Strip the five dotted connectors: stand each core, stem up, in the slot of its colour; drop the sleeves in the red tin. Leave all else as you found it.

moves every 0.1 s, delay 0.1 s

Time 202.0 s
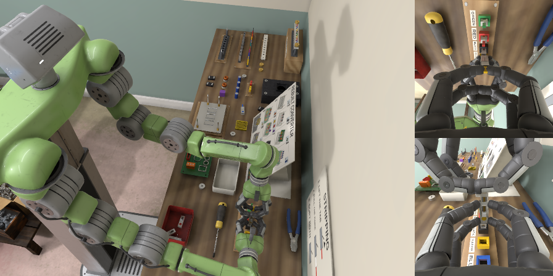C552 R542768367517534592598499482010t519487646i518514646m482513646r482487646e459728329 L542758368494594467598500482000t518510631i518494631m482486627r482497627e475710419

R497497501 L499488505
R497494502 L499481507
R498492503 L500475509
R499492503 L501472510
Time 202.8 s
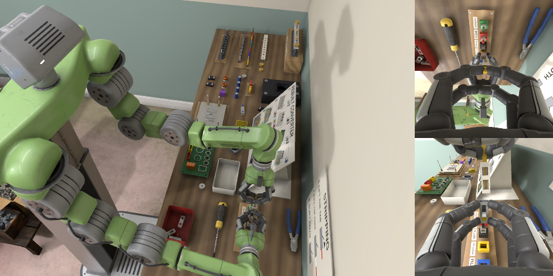C552 R542764368517535592598499482010t519487646i518514646m482513646r482487646e458727330 L543743373495594467598499482000t518510631i518494631m482486627r482497627e476703421

R480485480493500502500 L498502497503500500500
R463483479488500502500 L497505491505500499500
R446488492485499503500e455510511 L494510482509500498500
R436494508483499504500e447514520 L492514475513500497500
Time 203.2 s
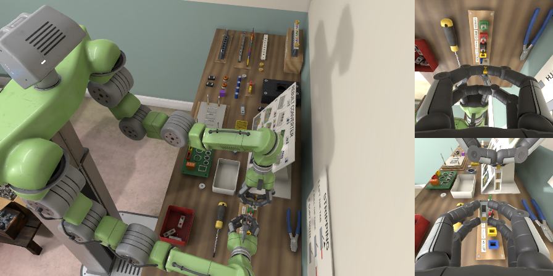C552 R532758360517547586598499481010t519487646i518514646m482513646r482487646e450728329 L543745371495596472598500482000t518510631i518494631m482486627r482497627e476702419

R432499517481499504500 L491520469516500497500
R432500519480499505500 L491524467517500496500
R432501519479498505500 L493528473514500497500
R433500518479498505500 L495529482509500497500
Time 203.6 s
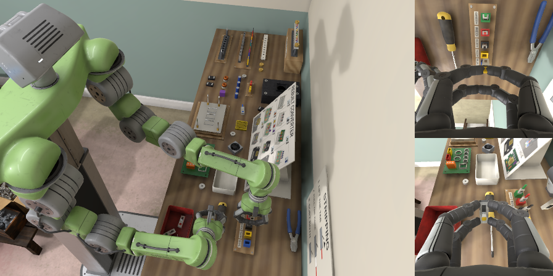C552 R503758365514571569598499481010t519487646i518514646m482513646r482487646e424732339 L539754358498600494598501482000t518510631i518494631m482486627r482497627e477701406

R436500518480499506500 L497528492504500498500
R443500517482499505500 L498526499
R457500513486499504500 L499520501
R473500508491499503500 L499516501500500499500
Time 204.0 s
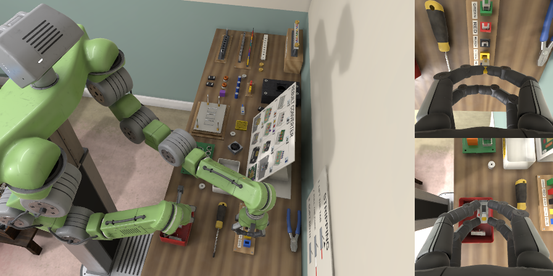C552 R478758371510588547598499481010t519487646i518514646m482513646r482487646e401730344 L539765355499600501598501482000t518510631i518494631m482486627r482497627e477704401

R487501504 L500508500
Li500523481
hold
hold
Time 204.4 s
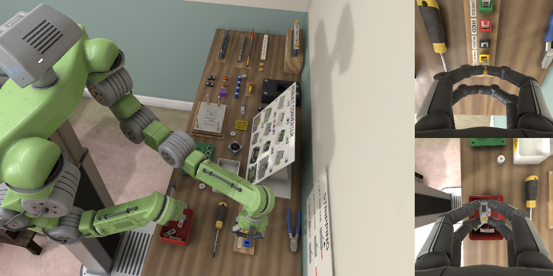C552 R473759372508590542598500482010t519487646i518514646m482513646r482487646e395728344 L539768355500600501598500482000t518510631i518494631m482486627r482497627e477706400

L499499502
hold
hold
hold
hold
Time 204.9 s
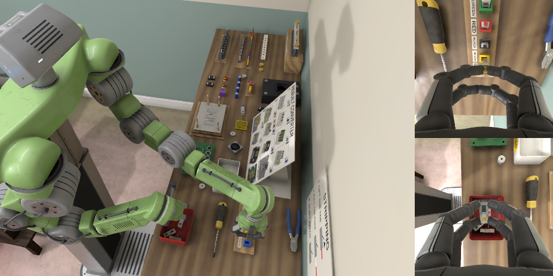C552 R473759372508590542598500482010t519487646i518514646m482513646r482487646e395728344 L539768355500600501598500482000t518510631i518494631m482486627r482497627e477706401

hold
hold
hold
R499500501
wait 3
R499505501e501507500 L497501501e501499500
R498513502e501506500 L496502502e498504501
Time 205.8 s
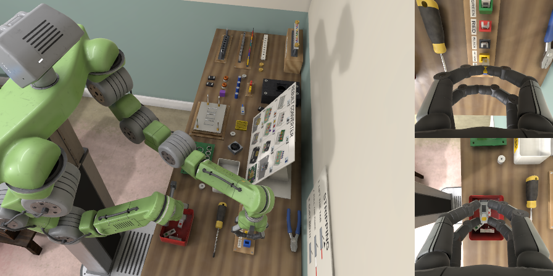C552 R473759372508590542598500482010t519487646i518514646m482513646r482487646e396728344 L539768355500600501598500482000t518510631i518494631m482486627r482497627e477706401

R498523502 L497504502
R499529501t500518491i500472485m500473486r500526486 L498505501
R499526501t500506497i500490496m500490496r500510496 L499507501
R499517501t500499500i500501500m500501500r500499500 L499510501
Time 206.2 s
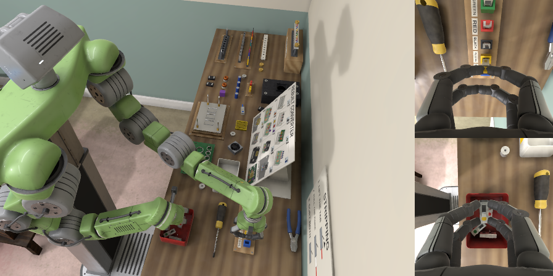C552 R473770372507590542598500482010t519487646i518514646m482513646r482487646e394733344 L538771355500600501598500482000t518510631i518494631m482486627r482497627e476707401

R499508501t500499500m500501500r500499500 L499511501
Rt500499500i500502500m500501500r500499500 L499509501
Rt500498500i500502500m500501500r500499500 L499506501
Rt500497500i500503500m500503500r500497500
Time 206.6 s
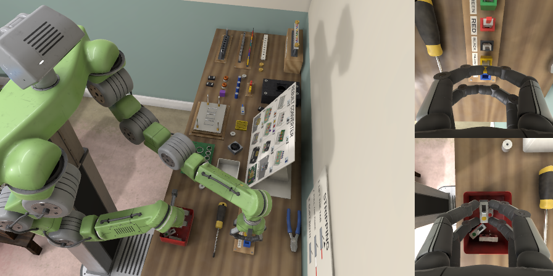C552 R473773372508590542598500482016t519485646i518516647m482516647r482484646e393734344 L538775355500600501598500482000t518510631i518494631m482486627r482497627e476709401

hold
Ri500502500
Rt500499500m500502500r500498500
Rt500499500i500501500 Lt500489493i500518487m500510495r500489492
Rt500499500 Lt500496498i500507496m500504499r500496498
Rt500499500 Lt500501500i500500501m500500501r500501500
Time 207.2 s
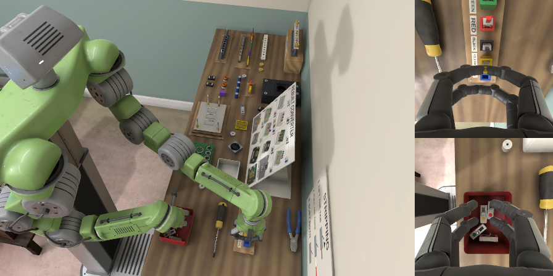C552 R473773372508590542598500482022t519481646i518519647m482519647r482481646e393734344 L538775355500600501598500482000t518510631i518494631m482486627r482497627e476710401

Lt500502500i500499500m500499500
Lt500502500i500498500m500498500r500502500
Lt500502499i500498499m500498499r500502499
Lt500505500i500493499m500494500r500508501
Lt500510499i500485499m500488501r500520502
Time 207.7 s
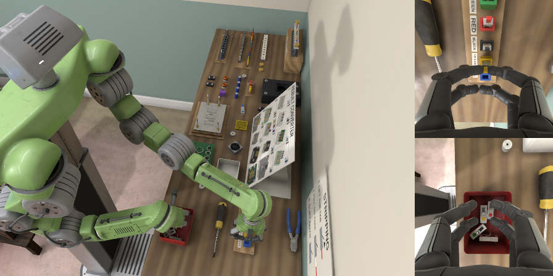C552 R473773372508590542598500482023t519481646i518520647m482520647r482480646e393734344 L538775355500600501598500482006t518514631i518491631m482484627r482500627e476710401

Lt500510501i500485499m500486503r500522503
Lm500490503
Li500495500m500496502r500509502
Lt500501500m500501501r500504501
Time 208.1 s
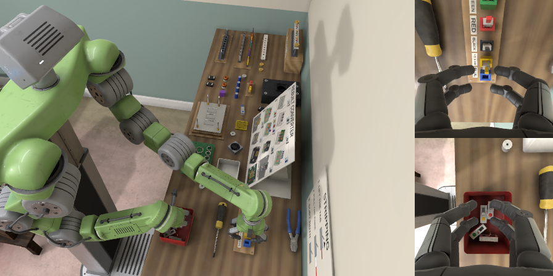C552 R473773372508590542598500482023t519481646i518520647m482520647r482480646e393734344 L538775355500600501598500482031t518524632i518477630m482470630r482521630e476710401

Lt500500499m500503500
Lm500504500
Lm500505500r500501500
hold
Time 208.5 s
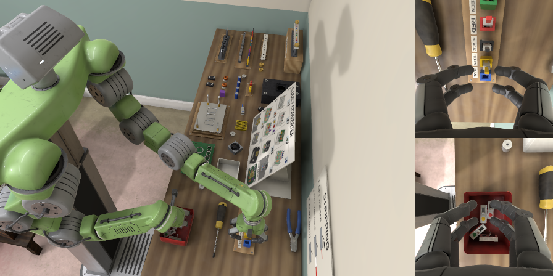C552 R473773372508590542598500482023t519481646i518520647m482520647r482480646e393734344 L538775355500600501598500482032t518524631i518476631m482473631r482523630e476710401

Lm500502500
hold
L499498501
L499492501
R499499501499500500500 L499483503499499500500
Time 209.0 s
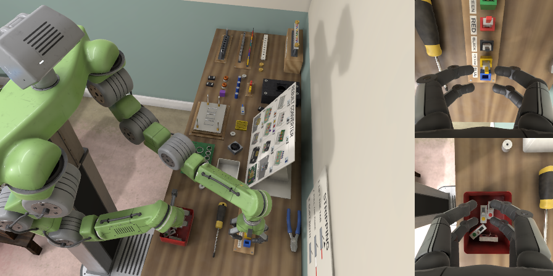C552 R473773372508590542598500482023t519481646i518520647m482520647r482480646e393734344 L538775355500600501598500482032t518524631i518476631m482476631r482524630e476710401

R499493501e504501500 L500469510496497500500
R499484501e506499500 L501460520493493500500e498496509
R501470502498501501500 L502463536488488501500
R507461504497502502500 L502470550483484503500
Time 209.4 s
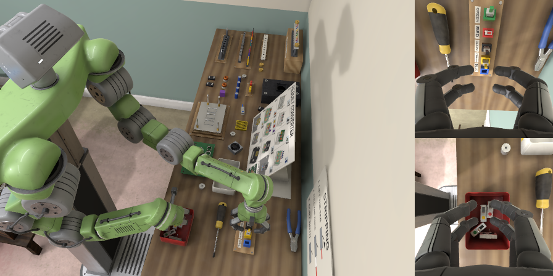C552 R473768372508591542598500482023t519481646i518520647m482520647r482480646e394734344 L539762360501600493599498489032t518524631i518476631m482476631r482524630e474708405

R525468510494503502500 L503475558480482505500
R544482516491504503500 L504476559479481506500
R556495519490505504500 L505478558479481508500
R560502519489505504500 L505478559479482510500
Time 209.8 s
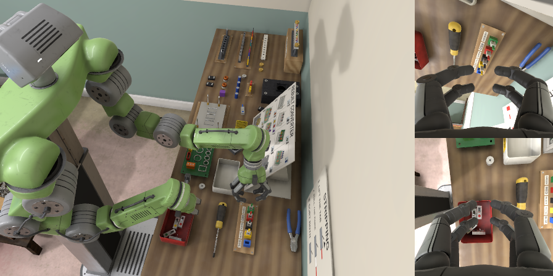C552 R486757377505595532597502477023t519480646i518520647m482520647r482480646e408727345 L540751383501594465599505515032t518524631i518476631m482476631r482524630e469712425

R560505519489506503500e565492520 L505477560479482511500
R558505519488506502500e564493523 L504476560478483512500e499485538
R553505518489506501500e556489523 L503477558479484513500e502489522
R546504516490505500500e548486522 L502479552481486512500
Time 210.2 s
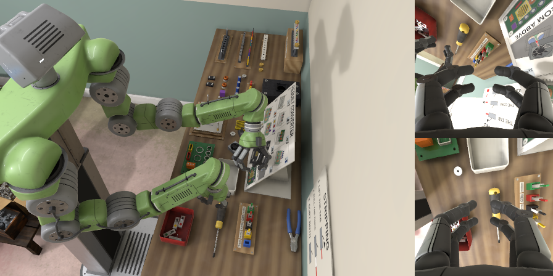C552 R511760384500599515595504469023t519480646i518520647m482520647r482480646e436722353 L542741407500578438590527535032t518524631i518476631m482476631r482524630e466708441

R533503511493504500500 L501485538486491510500
R520501506496503499500 L501489523491495506500
R508501501 L499495509496498503500
hold
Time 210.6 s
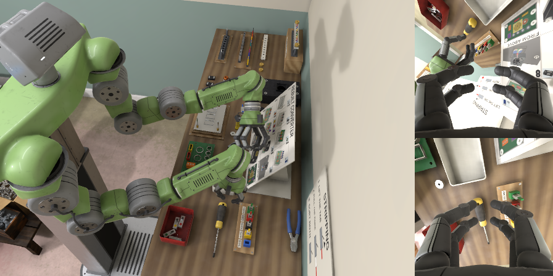C552 R524761389499600506593503464023t519480646i518520647m482520647r482480646e452716360 L543735422500566425581544539032t518524631i518476631m482476631r482524630e468704452

R499499499
hold
hold
hold
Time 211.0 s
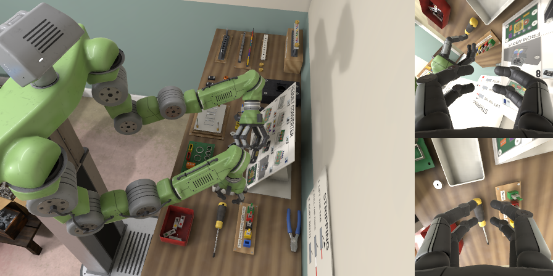C552 R524761389500600506593502464023t519480646i518520647m482520647r482480646e452717360 L543735421500566424581545539032t518524631i518476631m482476631r482524630e468704452

R500500498 L500500499
hold
hold
hold
